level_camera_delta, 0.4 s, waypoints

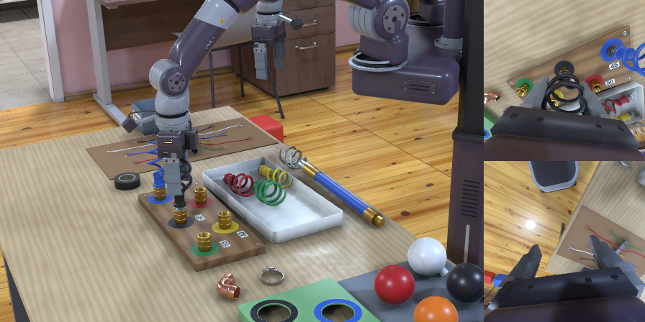R 50 625 2048, 0 100 0, -47 0 -88, 94. L -160 692 1500, 0 100 0, 16 0 99, 59. Camera 803, -2 40 92, 100 4 0

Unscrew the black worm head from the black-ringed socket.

R501500500500500500500 L502499499500501500513
